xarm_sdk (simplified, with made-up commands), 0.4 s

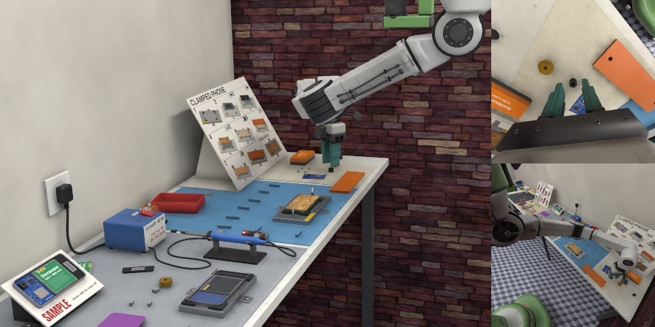R 721 -343 858, 0 0 -100, -74 68 0, 34. Base. Camera 195 1702 1448, 35 -90 -27, -93 -36 -4
arm.set_servo_cartesian([720.9, -342.7, 858.0, -179.9, -0.1, -132.5])
arm.set_gripper_position(310)
base.move(0.0, 0.0, 0.0)

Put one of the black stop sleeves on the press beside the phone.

arm.set_servo_cartesian([721.0, -342.5, 841.0, -179.9, -0.1, -132.5])
